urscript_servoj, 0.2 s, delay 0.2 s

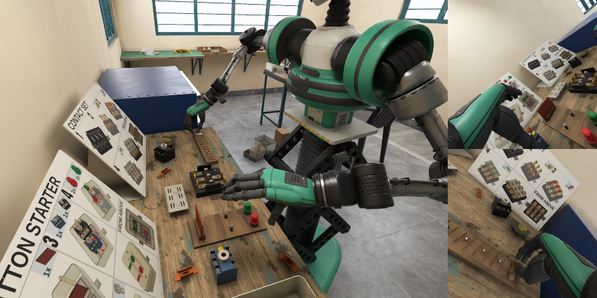R joints 18 91 -49 129 19 -41 76, 400 -318 43, 8 0 -100, 100 -1 8, 10, tips 15 34 124, 24 59 126, 6 59 125, -10 40 66, -22 39 60. L joints -23 38 30 124 91 -49 -46, 424 303 157, 45 -31 -84, -68 49 -54, 96, tips 15 12 123, 21 -106 124, 4 -106 125, -13 -107 122, -28 -104 102. Torso joints 283. Base. Camera 607 627 504, -30 -81 -50, -94 33 2
servoj([0.3222, 1.5821, -0.8588, 2.2574, 0.3385, -0.7165, 1.3249]) # right
rq_move(227) # right
set_thumb([0.015, 0.034, 0.124]) # right
set_index([0.024, 0.059, 0.126]) # right
set_middle([0.006, 0.059, 0.125]) # right
set_ring([-0.010, 0.040, 0.066]) # right
set_little([-0.022, 0.039, 0.060]) # right
servoj([-0.4074, 0.6608, 0.5151, 2.1631, 1.5892, -0.8524, -0.8026]) # left
rq_move(0) # left
set_thumb([0.015, 0.012, 0.123]) # left
set_index([0.021, -0.106, 0.124]) # left
set_middle([0.004, -0.106, 0.125]) # left
set_ring([-0.013, -0.107, 0.122]) # left
set_little([-0.028, -0.104, 0.102]) # left
set_torso([0.283])
set_base([0.000, 0.000, 0.0000])

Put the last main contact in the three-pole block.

servoj([0.3171, 1.5730, -0.8635, 2.2498, 0.3234, -0.7158, 1.3301]) # right
rq_move(255) # right
set_thumb([0.015, 0.041, 0.124]) # right
set_index([0.024, 0.050, 0.126]) # right
set_middle([0.006, 0.051, 0.125]) # right
set_ring([-0.010, 0.040, 0.065]) # right
set_little([-0.021, 0.039, 0.060]) # right
set_base([0.000, 0.000, -0.0001])
